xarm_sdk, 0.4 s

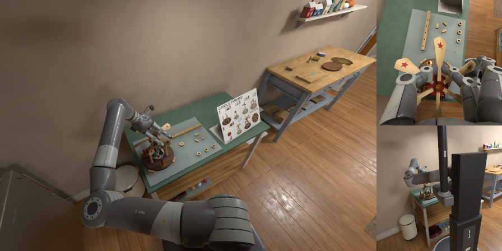R 633 92 269, 7 -53 -84, -96 -25 8, 4, tips 0 -14 175, 30 95 176, 0 13 178, -30 99 175. Base. Camera 15 129 952, 64 -24 -73, -35 -94 0
arm.set_servo_cartesian([632.8, 91.8, 268.8, 174.5, -32.2, -72.5])
arm.set_gripper_position(21)
arm.move_thumb(0.0, -14.5, 175.3)
arm.move_index(30.3, 95.4, 175.8)
arm.move_middle(0.0, 12.5, 177.5)
arm.move_ring(-30.3, 99.2, 175.0)
base.move(0.0, 0.0, 0.0)

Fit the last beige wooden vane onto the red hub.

arm.set_servo_cartesian([631.5, 91.6, 258.4, 174.4, -32.2, -74.0])
arm.set_gripper_position(0)
arm.move_thumb(0.0, -6.2, 171.7)
arm.move_index(30.3, 95.1, 175.9)
arm.move_middle(0.0, -1.5, 171.5)
base.move(0.1, 0.0, 0.0)
